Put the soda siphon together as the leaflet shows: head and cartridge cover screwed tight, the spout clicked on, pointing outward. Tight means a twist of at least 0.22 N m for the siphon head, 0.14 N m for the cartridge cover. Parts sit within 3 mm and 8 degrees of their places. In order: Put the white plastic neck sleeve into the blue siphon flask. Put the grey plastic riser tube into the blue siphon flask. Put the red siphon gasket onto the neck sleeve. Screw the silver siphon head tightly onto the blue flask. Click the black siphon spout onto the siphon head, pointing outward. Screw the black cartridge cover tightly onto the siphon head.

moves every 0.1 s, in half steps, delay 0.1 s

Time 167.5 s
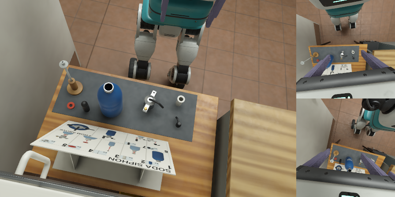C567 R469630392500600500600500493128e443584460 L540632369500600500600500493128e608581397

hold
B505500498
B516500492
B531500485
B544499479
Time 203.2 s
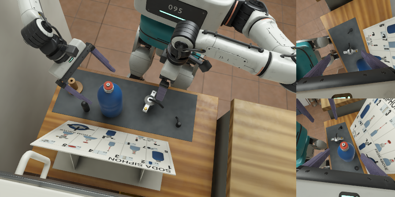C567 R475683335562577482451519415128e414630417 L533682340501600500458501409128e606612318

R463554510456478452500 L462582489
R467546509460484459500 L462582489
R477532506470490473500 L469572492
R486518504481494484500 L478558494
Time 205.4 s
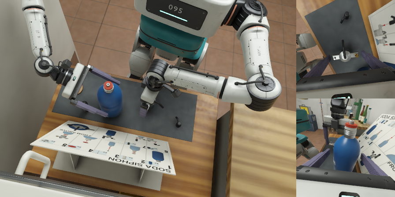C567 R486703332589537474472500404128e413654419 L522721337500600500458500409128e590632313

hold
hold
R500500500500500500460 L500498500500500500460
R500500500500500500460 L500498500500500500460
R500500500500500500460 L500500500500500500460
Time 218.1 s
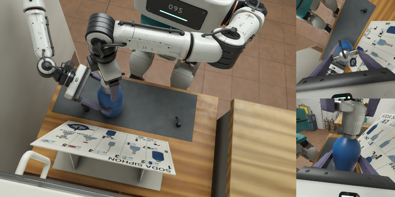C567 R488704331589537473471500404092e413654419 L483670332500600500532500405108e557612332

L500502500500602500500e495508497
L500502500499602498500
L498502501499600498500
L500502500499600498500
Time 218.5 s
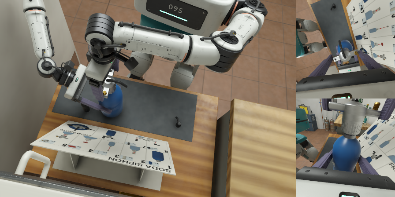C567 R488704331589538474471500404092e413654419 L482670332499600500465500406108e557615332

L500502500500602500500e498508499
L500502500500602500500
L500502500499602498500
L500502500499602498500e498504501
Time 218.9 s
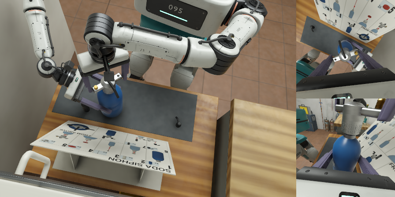C567 R488704331589537473471500404092e413655419 L482670333499600500405500468108e556617331

L502502499500600500500
L502502499500600500500
L500502500500602500500
L500502500498602501500e496504499
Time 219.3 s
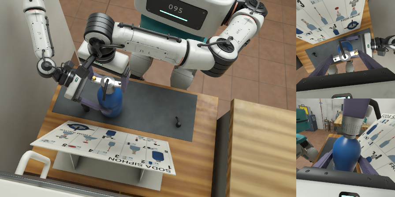C567 R488704331589537473471500404092e413654419 L482670333500600501410499545108e555619331

L502502499498600501500
L502502499500594500500
L500502500500582500500
L500502500500558500500e500500500
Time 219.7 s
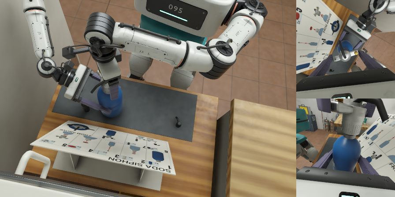C567 R488704331589537473471500404092e413655419 L482670333500600500466499594108e555621330

L500502500500526500500
hold
hold
L500502500500500500520
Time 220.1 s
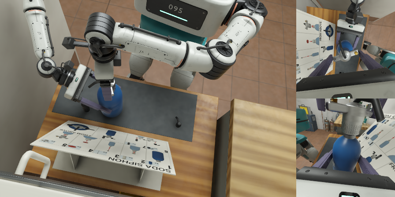C567 R488704331589537473471500404092e413655419 L482670333500600500492500600108e555621330

hold
hold
hold
hold
hold
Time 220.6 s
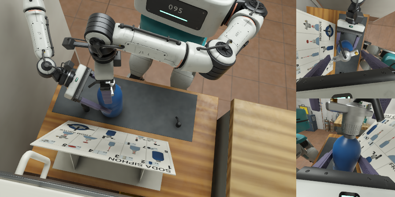C567 R488704331589537473471500404092e413655419 L482670333500600500492500600128e555621330

L500498500500494500500
L499490498500468500500
L499484498500440500500
L501480498500416500500
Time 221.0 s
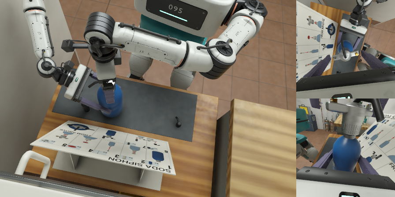C567 R488704331589537473471500404092e413655419 L482669333500600500475500597128e555621330

L501480498500402500500e502482506
L499488498500398500500e502482506
L500496500500398500500e499486504
L500500500499398498500
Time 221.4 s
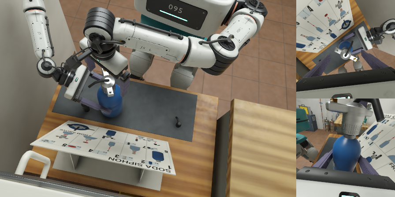C567 R488704331589537473471500404092e413655419 L482666333500600500416499554128e555617331

L502500499500398500500
L500500500500398500500e505488503
L500500500500396500500
L500500500500396500500
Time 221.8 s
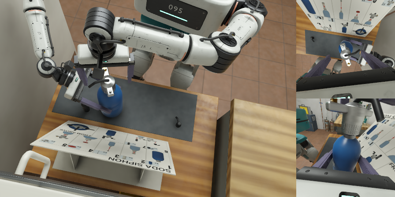C567 R488704331589537473471500404092e413655419 L482666333500600500402500478128e556615332

L500500500500398500500
L500500500500398500500e503486505
L500502500502398499500
L501508502502398499500
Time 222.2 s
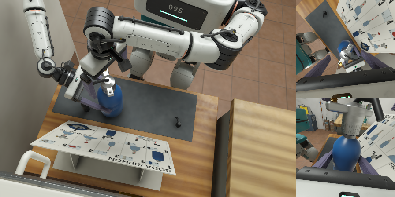C567 R488704331589537473471500404092e413655419 L482666333500600500448500415128e556613333

L499516502500400500500e502494501
L499520502500410500500e502492501
L501516502500426500500
L501510502500458500500
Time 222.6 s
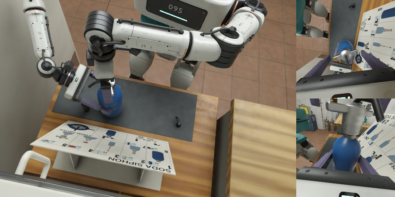C567 R488704331589537473471500404092e413655419 L482669333500600500517500402128e557612333

hold
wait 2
L500500500500500500460
L500500500500500500460
L500500500500500500460
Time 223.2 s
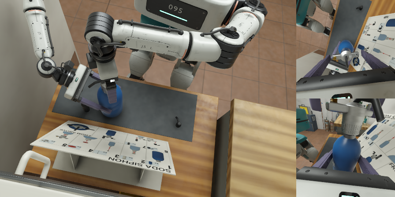C567 R488704331589537473471500404092e413655419 L482670333500600500529500404128e557612333

hold
L500500500500500500460
L500500500500500500490
L500500500500518500490
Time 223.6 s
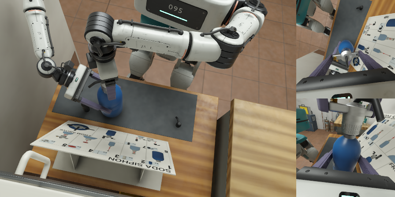C567 R488704331589537473471500404092e413655419 L482670333500600500529500404107e557612333

L502502499500546500490
L502502499500572500500
L502502499500592500500e501508496
L502502499500600500500
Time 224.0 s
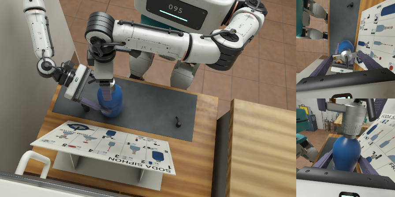C567 R488704331589537473471500404092e413655419 L482670333500600500497500400107e557614332

L504502499500602500500
L504502499500604500500e500510494
L501502498500604500500
L501502498500602500500
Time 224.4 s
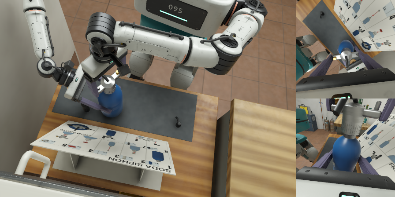C567 R488704331589537473471500404092e413654419 L483670333500600500427500432107e557616331

L501502498500602500500e499508496
L501502498500602500500
L501502498500602500500
L501502498500604500500e498508499
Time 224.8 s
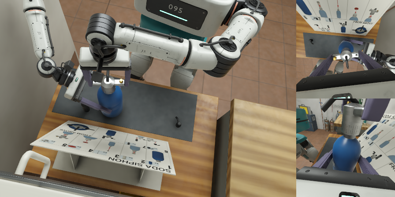C567 R488704331589537473471500404092e413654419 L483670333500600500400500505107e557618330

L499502498500604500500
L499502498500602500500
L499502498500602500500e498506499
L499502498500596500500
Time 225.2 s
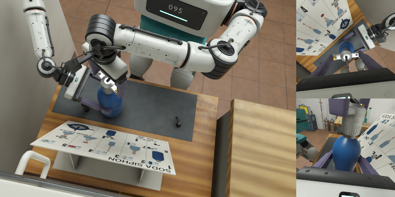C567 R488704331589537473471500404092e413655419 L483670332500600500434500575107e556621330

R498500501500500500500 L499502498500584500500
L499502498500558500500
L500502500500526500500
hold
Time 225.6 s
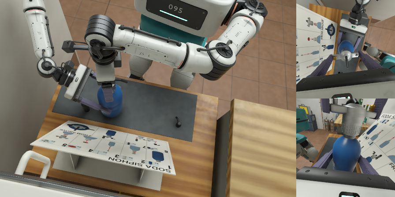C567 R488704331589537473471500404092e413654419 L482670332500600500486500599107e555622330

hold
L501502498500498500522
hold
hold
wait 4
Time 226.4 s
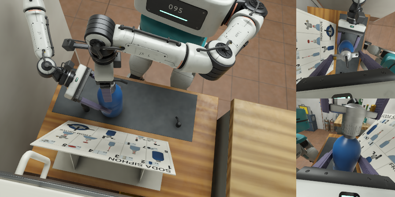C567 R488704331589537473471500404092e413654419 L482670332500600500492500600107e555622330

hold
L501498502500494500500
L499492502500470500500
L499484502500440500500e500482506
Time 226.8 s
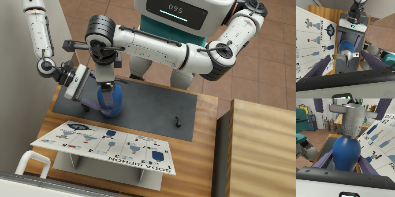C567 R488704331589537473471500404092e413654419 L483670332500600500487500599128e555622330

L499480504500418500500e500476508
L499480504500404500500e500480508
L501488502500400500500e502486506
L500496500500398500500
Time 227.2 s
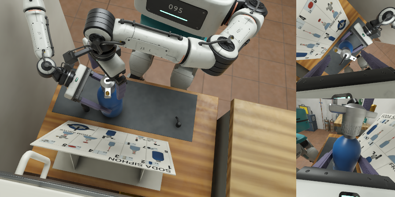C567 R488704331589537473471500404092e413654419 L482666333500600500429500570128e555618331

L500498500500398500500
L500500500500398500500
L500500500500398500500e501488504
L500500500500398500500
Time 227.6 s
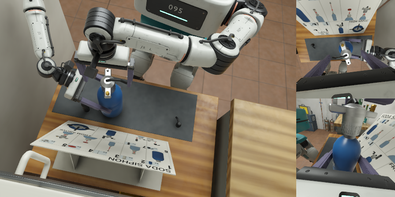C567 R488704331589537473471500404092e413655419 L483666333500600500400500499128e556617332

L500500500500400500500
L500500500500400500500e501488504
L500500500502398499500
L500500500502398499500
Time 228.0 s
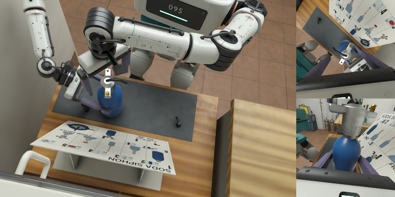C567 R488704331589537473471500404092e413655419 L482666333500600500430500429128e556614332

L500500500500398500500e499488504
L500500500500398500500
L500500500500400500500e503486505
L500500500500400500500
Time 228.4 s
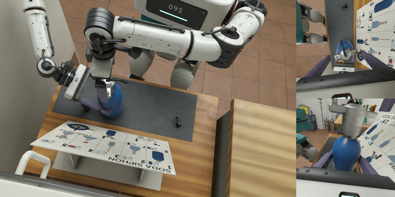C567 R488704331589537473471500404092e413654419 L483666333500600500502500400128e557612333

L501500502500398500500
L500500500500398500500e502486508
L500500500500398500500
L498500501500398500500
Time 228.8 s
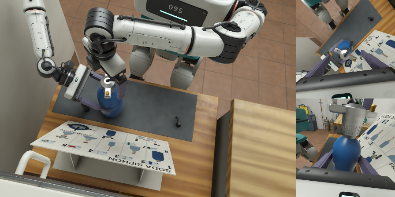C567 R488704331589537473471500404092e413654419 L483666333500600500572500431128e557609334

L498500501502400499500e501486510
L500500500500400500500
L500500500500398500500
L500500500501398502500e502484508
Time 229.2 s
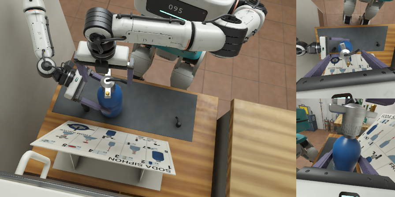C567 R488704331589537473471500404092e413654419 L482666333500600500600500502128e557606337

L500500500500398500500
L500502500500400500500
L499510498500400500500e503486510
L501516498500400500500e503486510
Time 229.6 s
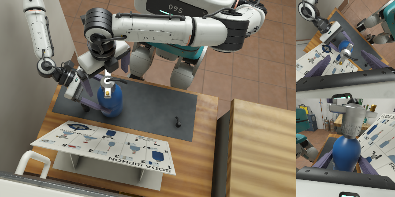C567 R488704331589537473471500404092e413654419 L482667333500600500569500572128e557603339

L499518498500412500500e502490508
L499516498500428500500e502494506
L499508498500458500500
hold
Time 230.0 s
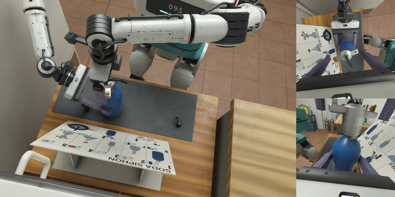C567 R488704331589537473471500404092e413654419 L483670332500600500514500599128e557601340

L500500500
hold
L500500500500500500460
L500500500500500500460
L500500500500500500460
hold
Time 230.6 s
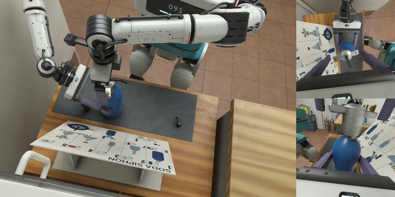C567 R488704331589537473471500404092e413654419 L482670332500600500512500599128e557601340

hold
L500500500500502500460
L499500498500506500490
L499502498500530500490
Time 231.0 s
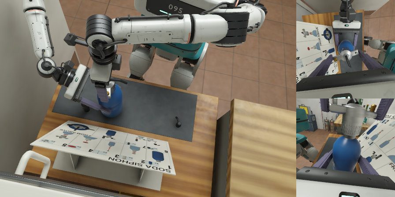C567 R487704331589537473471500404092e413654419 L482670332500600500513500599108e557601340

L498502499500560500490
L498502501500582500500e502512491
L498502501500596500500
L498502501500602500500
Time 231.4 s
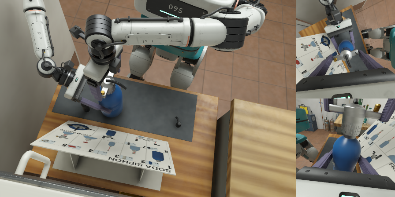C567 R488704331589537473471500404092e413654419 L482670332500600500552500586108e557603339

L498502501500602500500e501514489
L499502502500600500500
L499502502500600500500
L501502502500602500500e502514491
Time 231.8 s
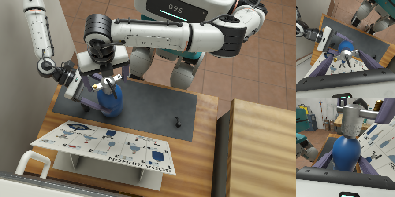C567 R488704331589537473471500404092e413654419 L482671332500600500597500524108e557607336

L501502504500602500500
L501502504500602500500e502512491
L502502501502602499500
L503502503502602499500
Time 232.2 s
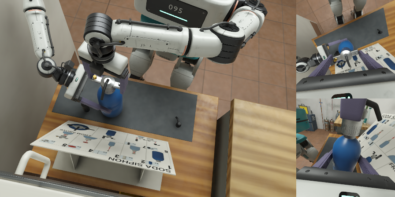C567 R488704331589537473471500404092e413654419 L482671333500600499585500448108e557610334

L503502503500602500500e502510493
L504502501500602500500
L504502501502600499500
L504502501499600498500e501508496
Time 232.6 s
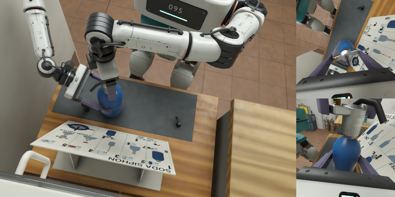C567 R488704331589538473471500404092e413654419 L482671333499600500523500403108e557613333

L504504501499602498500
L504502499499602498500
L505502497499602498500e500512494
L505502497500602500500
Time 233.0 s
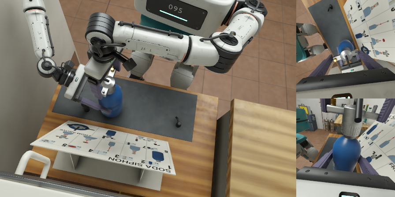C567 R488704331589537473471500404092e413654419 L482671334500600500447500415108e557615331

L505502497500600500500
L503502497499600498500e498510499
L503504495499602498500
L503502495500602500500e499506498
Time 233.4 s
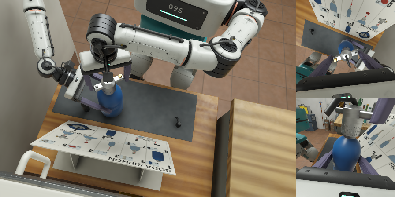C567 R488704331589537473471500404092e413654419 L483671333500600500403500477108e557618330

L503502495500600500500
L501502496500600500500
L499504496498602501500e499504498
L499504496498602501500
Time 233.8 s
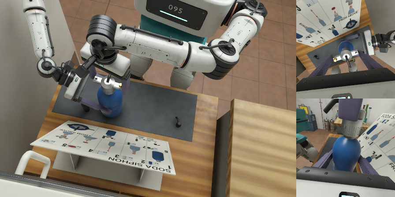C567 R488704331589537473471500404092e413655419 L483671333500600501415499553108e556620329

L499502496500600500500
L499502496500588500500
L499502498500572500500
L499502498500540500500
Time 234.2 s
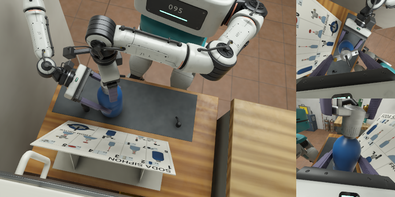C567 R487704331589537473471500404092e413654419 L483671332500600500474500597108e556622329

L499502498500512500500
hold
hold
L499502498500500500520
hold
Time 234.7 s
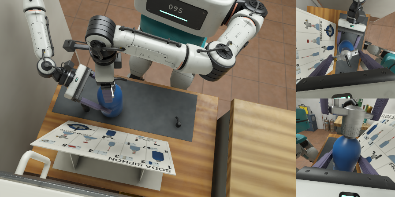C567 R487704331589537473471500404092e413654419 L483671332500600500492500600108e555622329

hold
hold
hold
hold
L501496502500482500500e501490502
